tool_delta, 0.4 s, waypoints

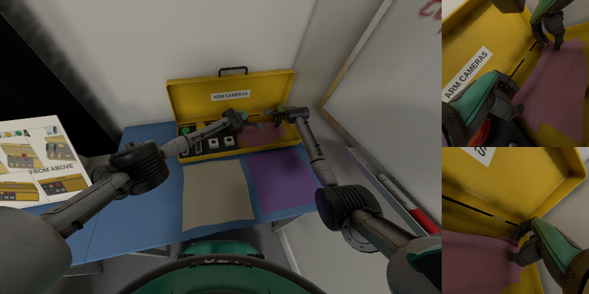R 287 517 576, 3 97 23, 15 -23 96, 32, tips 15 23 125, 24 71 125, 6 71 126, -10 40 66, -21 40 59. L 105 519 535, 8 98 20, -34 22 -91, 32, tips 15 -23 124, 21 -70 125, 4 -70 125, -12 -71 121, -27 -73 109. Base. Head 0 46. Camera 1315, 0 78 62, 100 0 0

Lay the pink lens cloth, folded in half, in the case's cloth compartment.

R495484461517500500499t500500500i500499500m500500499r500500500l500499501 L513513462482499496501t500500500i500500500m500500500r500500500l500500500 B500500500
